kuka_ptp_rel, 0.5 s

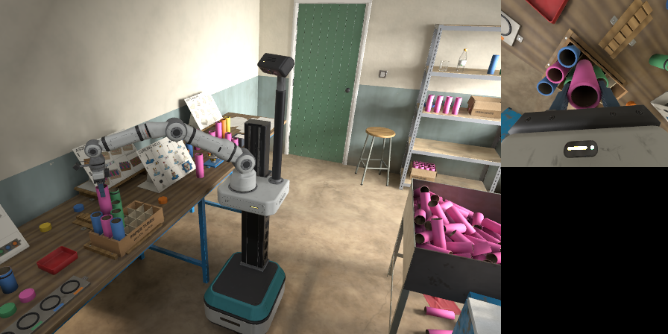R joints 48 53 51 0 76 -2, 536 -528 274, 0 0 -100, -72 -70 0, 53. Torso joints 590. Base. Camera 1498 637 1057, -83 -34 -43, -39 92 1

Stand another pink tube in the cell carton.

PTP_REL {A1 -0.02, A2 1.82, A3 3.16, A4 -0.01, A5 -4.85, A6 0.35}
GRIP(51.1)
